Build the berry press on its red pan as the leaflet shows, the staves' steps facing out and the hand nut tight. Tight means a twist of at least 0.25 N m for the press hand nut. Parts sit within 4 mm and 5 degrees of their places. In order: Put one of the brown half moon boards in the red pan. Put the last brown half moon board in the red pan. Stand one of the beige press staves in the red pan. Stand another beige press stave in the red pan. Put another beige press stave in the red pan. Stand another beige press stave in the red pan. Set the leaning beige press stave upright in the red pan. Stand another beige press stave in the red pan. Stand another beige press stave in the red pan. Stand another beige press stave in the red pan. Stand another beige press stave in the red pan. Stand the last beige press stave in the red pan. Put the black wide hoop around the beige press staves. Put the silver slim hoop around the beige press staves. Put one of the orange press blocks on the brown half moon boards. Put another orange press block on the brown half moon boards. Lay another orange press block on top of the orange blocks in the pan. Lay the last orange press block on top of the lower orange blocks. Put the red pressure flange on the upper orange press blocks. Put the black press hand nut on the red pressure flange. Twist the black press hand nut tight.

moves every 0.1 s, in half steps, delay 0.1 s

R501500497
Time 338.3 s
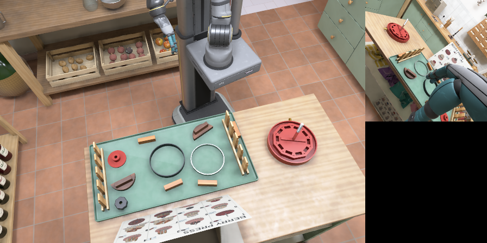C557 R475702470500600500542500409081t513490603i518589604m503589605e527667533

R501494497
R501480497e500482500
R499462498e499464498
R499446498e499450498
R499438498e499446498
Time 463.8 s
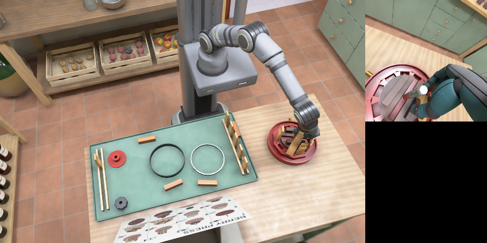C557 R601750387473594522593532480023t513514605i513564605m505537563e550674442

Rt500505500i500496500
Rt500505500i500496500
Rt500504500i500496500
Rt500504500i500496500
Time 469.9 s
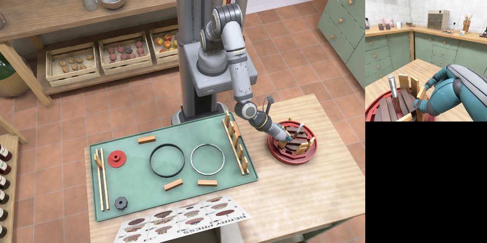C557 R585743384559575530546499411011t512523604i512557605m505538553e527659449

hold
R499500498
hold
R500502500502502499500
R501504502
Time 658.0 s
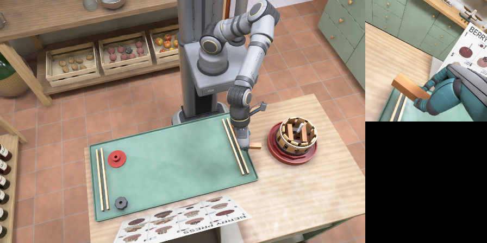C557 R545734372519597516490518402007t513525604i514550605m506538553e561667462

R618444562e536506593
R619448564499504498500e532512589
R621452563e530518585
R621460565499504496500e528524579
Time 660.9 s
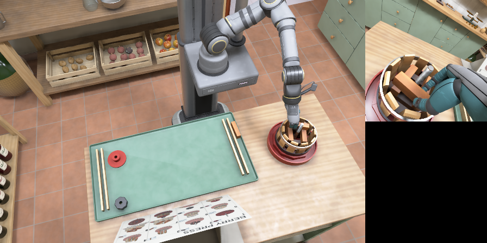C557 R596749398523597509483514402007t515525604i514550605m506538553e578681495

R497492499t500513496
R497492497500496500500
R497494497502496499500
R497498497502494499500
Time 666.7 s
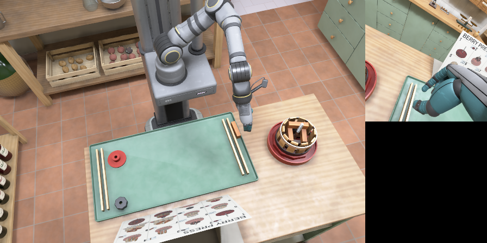C557 R547727386522597512492514401012t513522604i512556605m505537562e524675485

Re467456491
Re451442484
Re445440480
Re442444477
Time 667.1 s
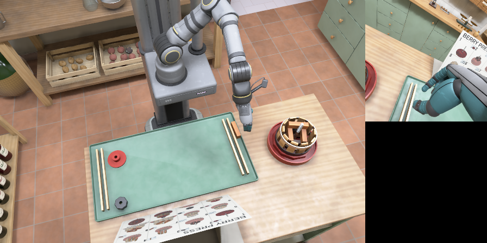C557 R547727386522597512492514401012t513522604i512556605m505537562e520669483

Rt500498500i500502500e443450475
R497498508498496501500t500493500i500507500e450458487
R495502521497492503500t500488500i500513500e456468502
R493522543492482507500t500484500i500516500
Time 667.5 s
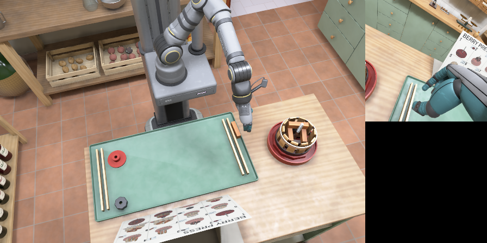C557 R547727387521597512493513401019t513518604i513561605m505537562e511661480

R490548564489474511500t500482500i500517500
R489574577487466511500t500482500i500515500
R487592582485466512500t500485499i500514499
R488602575486468509500t500491498i500509498
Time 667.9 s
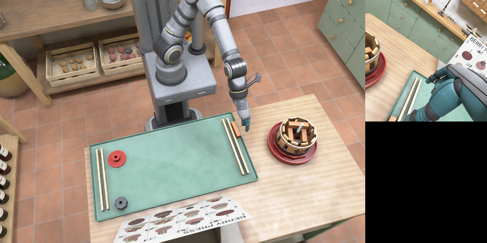C557 R545735397515599508507507400051t513496605i512583606m505537562e505657485

R488606564488474509500
R490606547491480505500
R491606533493486505500
R495592519496492501500t500499500
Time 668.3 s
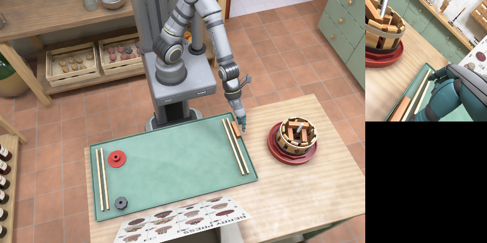C557 R543752407509600503521501402060t513490603i512589604m505537562e503656486

R497576510
R498548505
hold
R498508501
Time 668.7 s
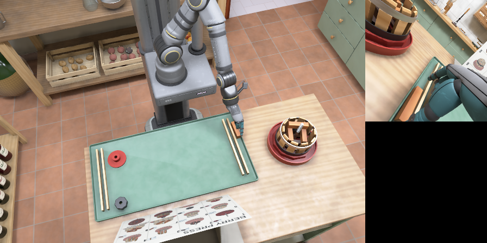C557 R543764409508600502524500403061t513489603i512589604m505537562e507658479

R497502499500498500500
hold
hold
R499498498
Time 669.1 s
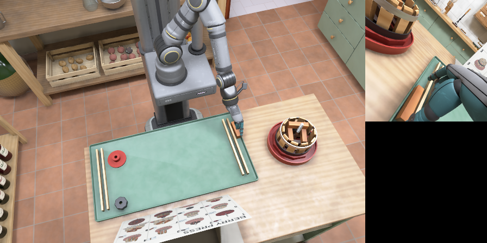C557 R543765410508600502524500403061t513489603i512589604m505537562e507658478

R499502498
R499514496500498500500
R499526496
R499536498502496499500
R499538498
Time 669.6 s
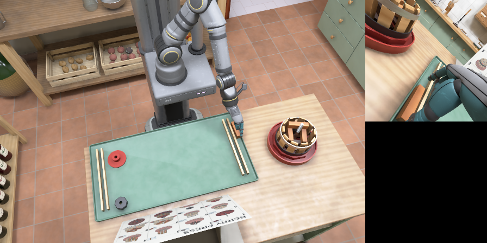C557 R543767409508600502525500403061t513489603i512589604m505537562e508658476

R497534499
R498526501
hold
hold
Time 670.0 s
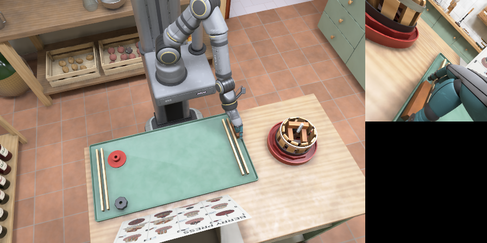C557 R543772409508600503526500404061t513489603i512589604m505537562e510660470

R499502498
hold
hold
hold
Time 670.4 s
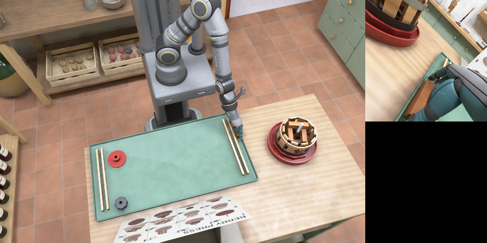C557 R543773409508600503526500404061t513489603i512589604m505537562e511660470

hold
hold
R497500497
hold
hold
R499498498
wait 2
Rt500506502i500498501
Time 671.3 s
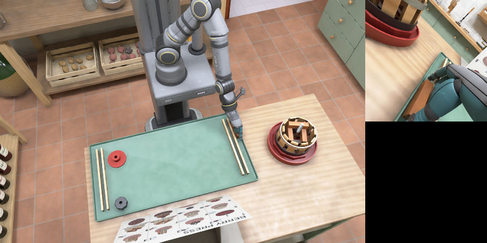C557 R543773409508600503526500404061t513489603i512589604m505537562e511660469

Rt500510501i500495501
hold
Rt500505500i500495501
Rt500501500i500496501
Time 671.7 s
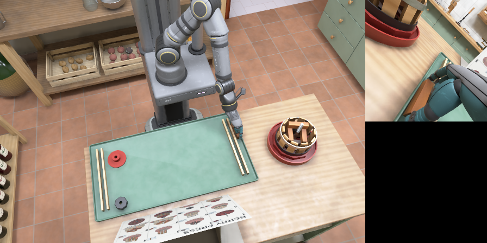C557 R543773409508600503526500404051t513498604i512585605m505537562e511660469

Rt500506501i500490502m500500499
Rt500513502i500486502m501500497
Rt501515502i501486502
Rt501517501i501486501m500500497
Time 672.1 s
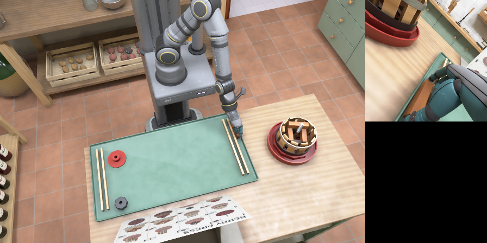C557 R543773409508600503526500404050t513497605i512582605m505537560e511660469

R497492499m500500497
R497480499t500515501
R497466499i500485502m500500497
R500456500
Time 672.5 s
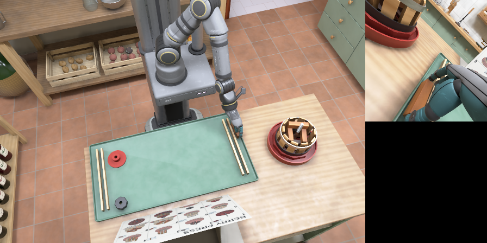C557 R543772409508600503526500404049t513498605i513582605m505537557e510660470

R500454500
R499458498m500500498
R497470499
hold
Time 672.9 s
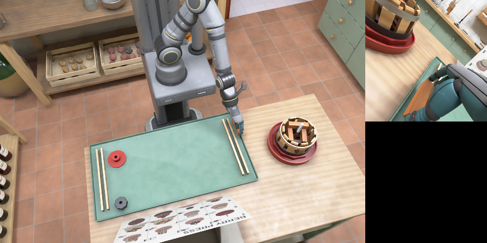C557 R543765409509600503526500404049t513498605i512582605m505537555e506657475

Rm500501498
R499498498
hold
hold
R500480496
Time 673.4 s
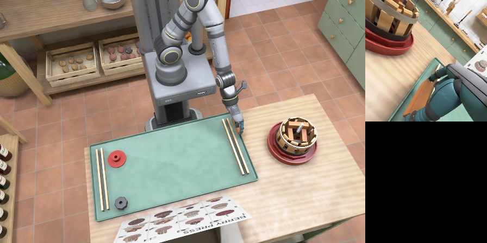C557 R543763409508600503526500404049t513498605i512582605m505538552e505657477

R503460492500496500500
R517436476500486500500
R529426459500476500500
R543432439500464500500
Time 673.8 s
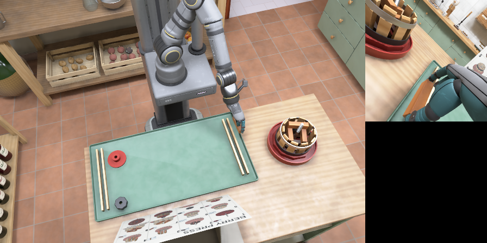C557 R544758408508600503529500404049t513498605i512582605m505538552e503656479

R551442427500458500500
R561450423498454501500
R566452427497452499500
R571454439499450498500
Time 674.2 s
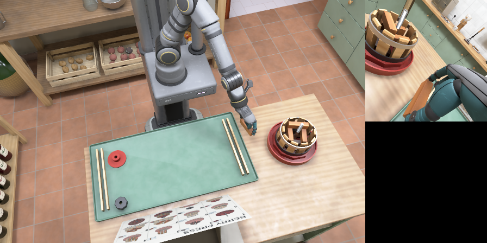C557 R552749398507600505548501413049t513498605i512582605m505538552e498653467

R574456446499450498500e512520436
R577458455499450498500e523526444
R582460462499448498500
R585460470499448498500
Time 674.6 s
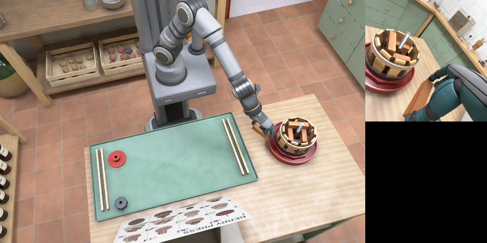C557 R564742388505600506571501429049t513498605i512582605m505538552e499656456

R588462477499450498500
R591462487499450498500
R594462494499452498500
R596466500499452498500
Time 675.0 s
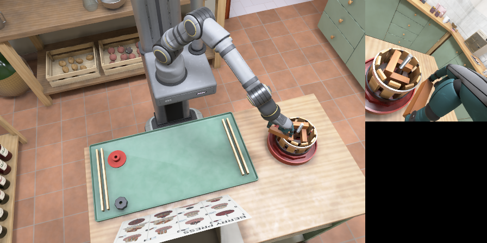C557 R578735384503600506588500452049t513498605i512582605m505538552e505663448

R594476505500454500500
R580508508499460498500
R559540508499470498500
R534558504499482498500
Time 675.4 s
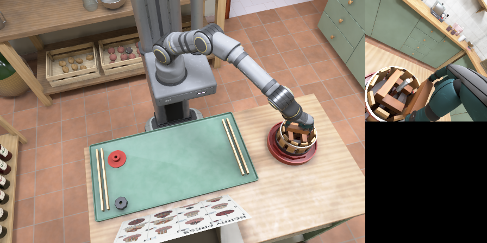C557 R594732385501600507597501477049t513498605i512582605m505538552e513674440

R515556501
R504538500
hold
hold
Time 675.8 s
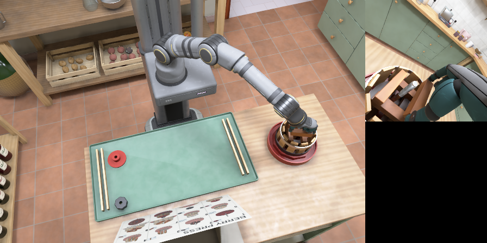C557 R598741385501600507599500485049t513498605i512582605m505538552e516681437

hold
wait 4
R498496501
hold
hold
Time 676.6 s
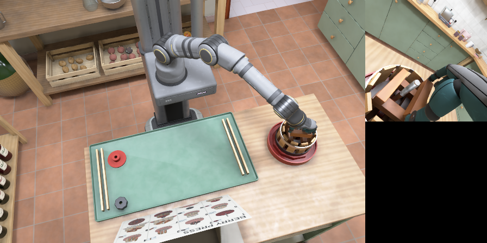C557 R598741385501600507599500485049t513498605i512582605m505538552e516681437

hold
R498502501499498496500
R498506501498498494500
R496514500498498494500
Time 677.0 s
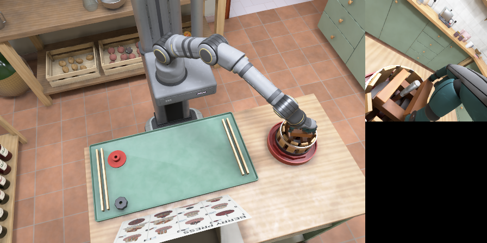C557 R599742386502600506599499485049t513498605i512582605m505538552e516681437

R496522500500498494500
R497528497
R497532499
R498528501500500500500
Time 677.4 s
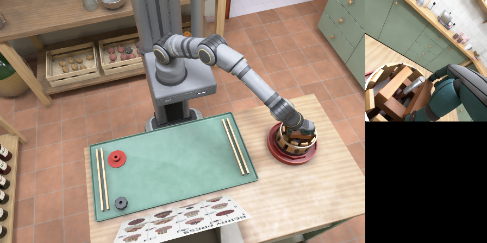C557 R599745386505600506599496486049t513498605i512582605m505538552e515681436

R498524501
R497514499
hold
hold
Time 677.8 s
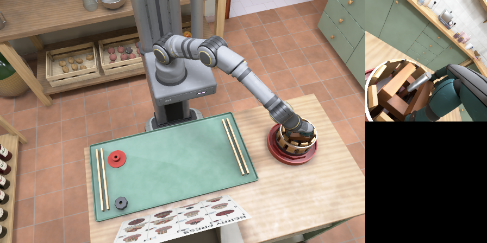C557 R599749386504600506599497486049t513498605i512582605m505538552e515682436

hold
Rt500512501i500489501
Rt500504501i500496501
Rt500499500i500501500
Rt500499500i500501500
R498500501t500499500i500501500
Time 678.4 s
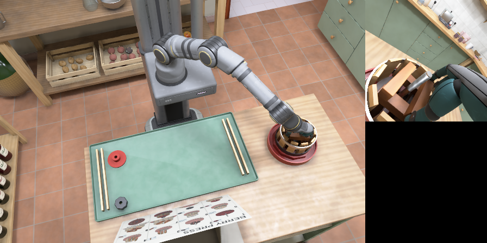C557 R599749386504600506599497486052t513497605i512584605m505538552e516682436

Rt500498500i500501500
Rt500498500i500501500
Rt500498500i500501500
hold
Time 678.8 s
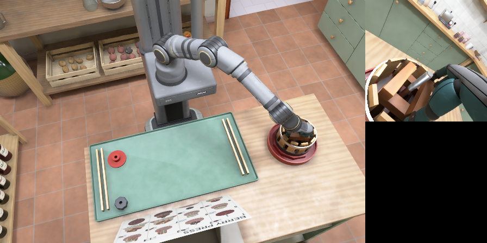C557 R599749386504600506599497486055t513494604i512586605m505538552e516682436

hold
R497496499t500501500
R497482499
R496464500
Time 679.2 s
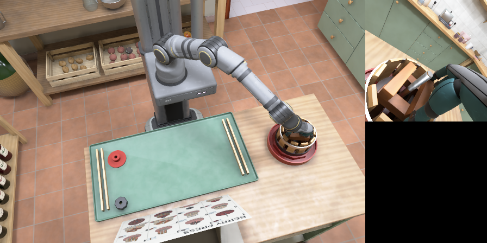C557 R599749386504600506599497486056t513494604i512587605m505538552e515682436

R488448496t500499500i500499500m500500501
R472444494m500499505
R439458485m500498506e468454512
R406478478500502500500m500499506
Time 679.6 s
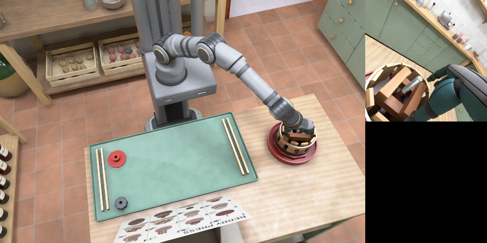C557 R596742385504600506599497486056t512493604i512585605m505537555e514679437

R380496473498502501500m500500505
R369506471
R364512470499502503500m500500502
R363514471
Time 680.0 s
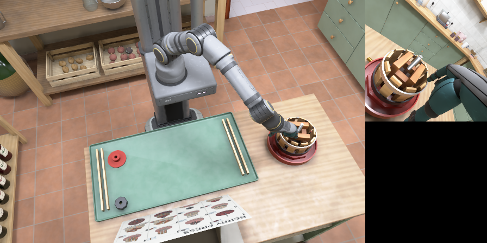C557 R578741381504600505599496485056t512493604i512586605m505536561e505670438

R361516474501504502500m500500501
R360516476
R358516477499502503500
R359516479499502503500
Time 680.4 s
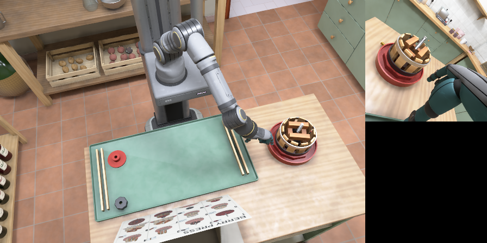C557 R555743377504600504599497483056t512493604i512586605m505536562e495664438

R360516481499502503500
R361516483e460488502
R359518485501502502500
R360518487
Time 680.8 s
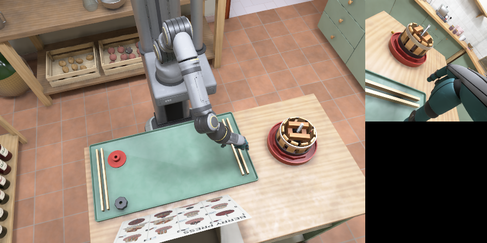C557 R532746373503600503598498482056t512493604i512586605m505536562e486660438

R359518490499504503500
R358516492
R359516494
R359516496500502500500
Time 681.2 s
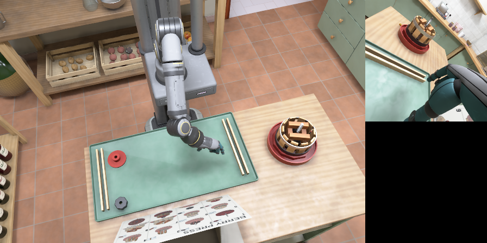C557 R509749372502600503598498481056t512493604i512586605m505536562e480659438

R358518499500502500500
R359518500499504503500
R358518503
R360516504
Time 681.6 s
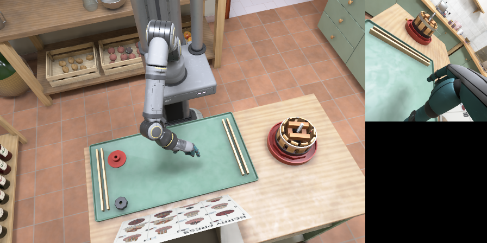C557 R486752372502600502598498479056t512493604i512586605m505536562e472660436

R359516507500502500500
R361518511500502500500e457522478
R359518513499504503500e457526478
R362518514
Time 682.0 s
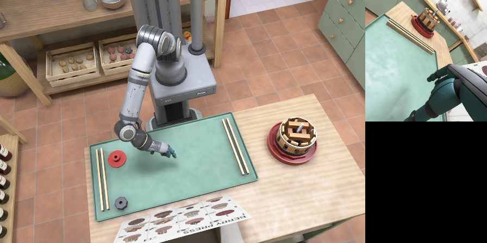C557 R463755373502600502598498478056t512493604i512586605m505536562e465663432

R360516515
R361516517499502503500
R362518519
R367520521498504501500
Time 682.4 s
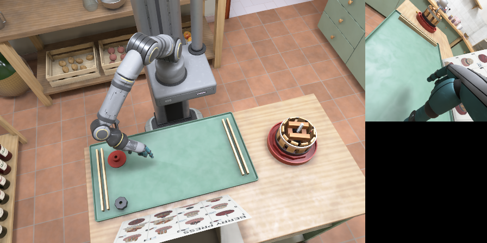C557 R440758375501600501597499477056t512493604i512586605m505536562e457668429

R373522521
R381526520
R405528515499502503500
R431530511
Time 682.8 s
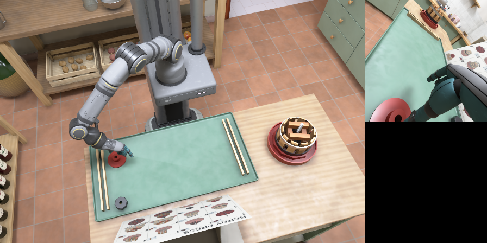C557 R419761378501600500597499475056t512493604i512586605m505536562e446676427

R462522506
hold
hold
hold
